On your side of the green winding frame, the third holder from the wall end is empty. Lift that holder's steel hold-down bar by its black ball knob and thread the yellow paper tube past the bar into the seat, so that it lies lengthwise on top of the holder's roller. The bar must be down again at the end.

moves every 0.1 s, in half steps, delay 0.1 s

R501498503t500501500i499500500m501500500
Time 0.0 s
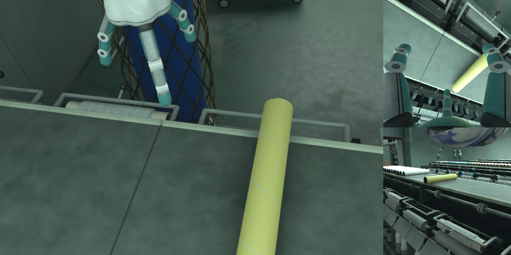C550 R475592356500600500597500475142t500418647i571541647m429541647e430530403

R507504508t500503501i496498502m504498502
R517510515499498502500t500507502i491495503m509495503
R539524528497494501500t500503500i499499500m501499500
R563538545495490502500t500507502i490494503m510494503
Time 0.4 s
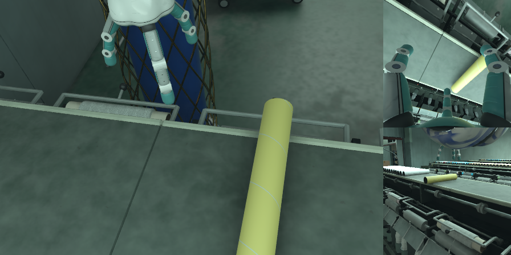C550 R478594358500600500597500475135t500423648i565538649m435538649e432531404

R582552559495486502500t500501499i501500498m499500498
R592560566494484504500t500503499i499499498m501499498
R595566569494484504500t500507498i496498497m504498497
R592568570494484504500t500503500i497498500m503498500
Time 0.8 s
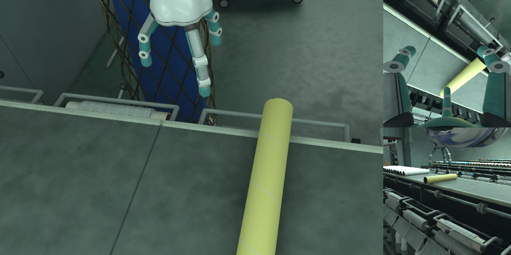C550 R492604368498600497599501484128t500428647i562536647m438536647e442537411

R589570573494484504500t500511501i486492502m514492502
R587572572492482503500t500507500i496498500m504498500
R584576573492482503500t500508499i493496499m507496499
R579580575494482504500t500505499i495497498m505497498
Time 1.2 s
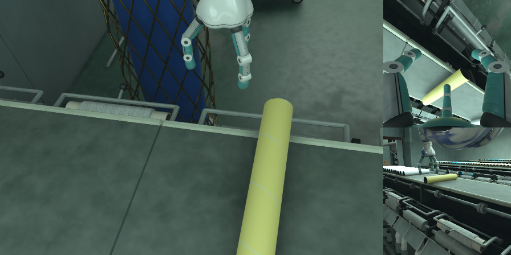C550 R507616379496600493600504494108t500438647i554531648m446531648e454542420

R574584575494482504500t500505499i493496499m507496499
R574584575494482504500t500506499i496498499m504498499
R570588575493480505500t500508500i491495500m509495500
R566592573493480505500t500508500i495497500m505497500
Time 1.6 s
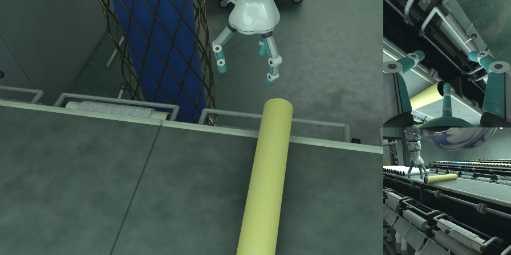C550 R520631391494599489600506504092t500445646i547527647m453527647e466549429

R559598570491480505500t500508500i490494500m510494500
R556602568492480503500t500507500i490494500m510494500
R548606562490478502500t500511500i490494500m510494500
R540608555490478502500t500511500i490494500m510494500
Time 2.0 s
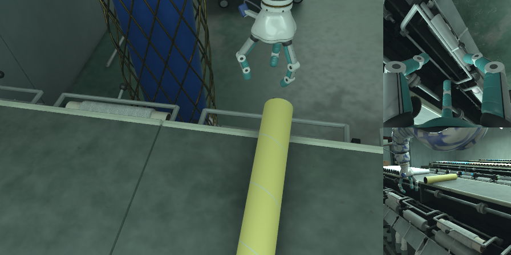C550 R529648402492598484598510515069t500455646i536520647m464520647e477558438

R531594545489480499500t500512500i495498500m505497500
R521574535491486500500t500505500i495498500m505497500e514556531
R513544520494490499500t500505500i497498500m503498500e499548515
R504520511i495497499m505497499
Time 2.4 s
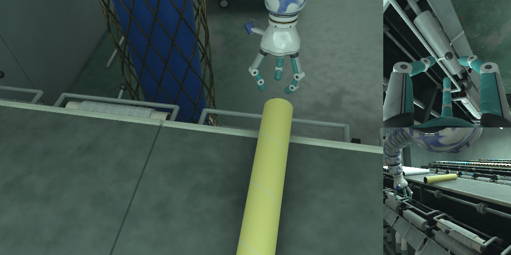C550 R534661407494598479596511524052t500465646i529517647m471517647e481567444

Rt500508498i489493497m511494497
Rt500502499i497498499m504498499
Rt500500501i502501501m498501501
hold
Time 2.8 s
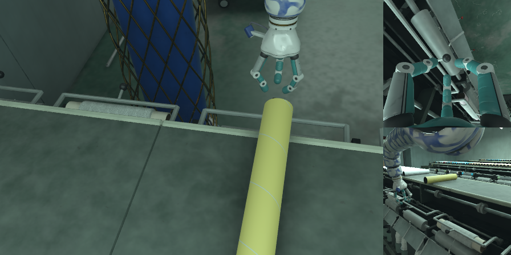C550 R534663408494597478596511525040t500470646i524514645m477513645e480569444

Rt500498501
Rm498501500
R498498504
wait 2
Rt500501500m501500500
R498512499e496524496
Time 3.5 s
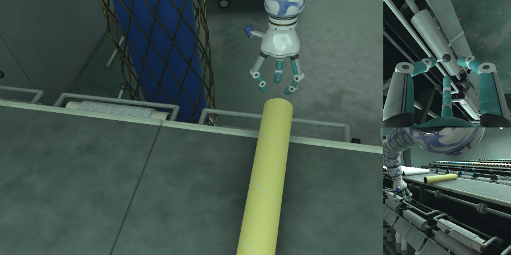C550 R534663408494597478596511525047t500468647i527516647m473516646e480569444

R496528496i499500500m501500500
R495550491t500504499i494497498m505497499
R495560487t500503500i497498500m502498500
R496560489t500505498i494496498m505497498
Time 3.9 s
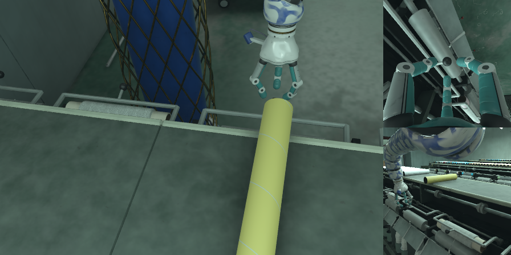C550 R534669406494597479596511525040t500471646i524514646m476514646e480574443

R495550491t500503501i498498501m503498501
R496532496t500511501i491495501m509495501
R497516501m508495501
Rt500502499i496498499m503498499e494518499
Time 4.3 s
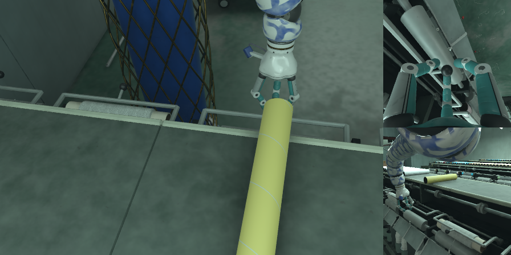C550 R533676405494598479596511525025t500480647i518510647m482510647e481579442

R497500501t500509496i488493494m512493495
R499500502t500504498i496498498m504498498
Rt500510497i491495496m509495496
Rt500511496i485492492m514492492
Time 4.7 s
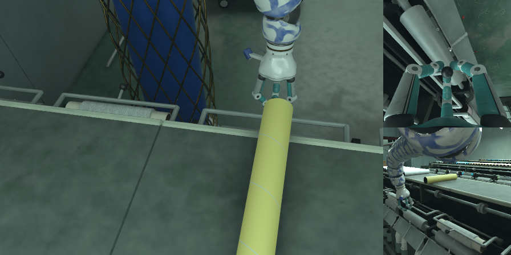C550 R533677404494597478596511525014t500485645i513507645m487508645e480581442

Rt500513494i483490490m517491490
Rt500510495i485492492m514492492
Rt500507497i493496496m509495495
R500488504t500502500i499500500m502499500
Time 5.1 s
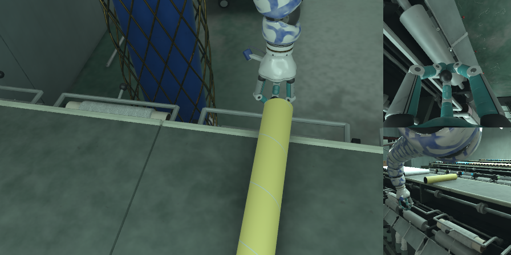C550 R533677404494597478596511525000t500490643i505503642m492504642e480581442

R498474499t500500501i501501501m500501501
R496452489t500499501i502502502m498501502
R493426474t500498501i503502502m498501501
R489408459i503502501m497501501
